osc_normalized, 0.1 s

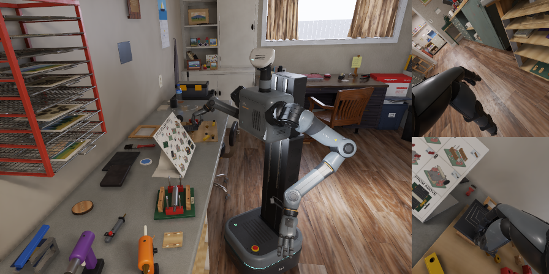R 198 -598 863, 15 -7 -99, 89 -43 16, 7, tips 16 35 122, 24 57 125, 6 60 126, -13 52 121. L 239 435 634, 0 0 -100, -71 -70 0, 96, tips 17 13 122, 29 -106 123, 6 -107 125, -18 -107 121. Base. Camera 902 1078 1568, -38 -83 -41, -90 43 -4

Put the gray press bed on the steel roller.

[0.000, -0.001, 0.003, 0.000, 0.000, 0.000, 1.00, 0.000, 0.000, 0.000, 0.000, 0.000, 0.000, 0.000, 0.000, 0.000, 0.000, 0.000, 0.000, 0.000, 0.000, 0.000, 0.000, 0.000, 0.000, -1.00, 0.000, 0.000, 0.000, 0.000, 0.000, 0.000, 0.000, 0.000, 0.000, 0.000, 0.000, 0.000, 0.000, 0.000, 0.000]
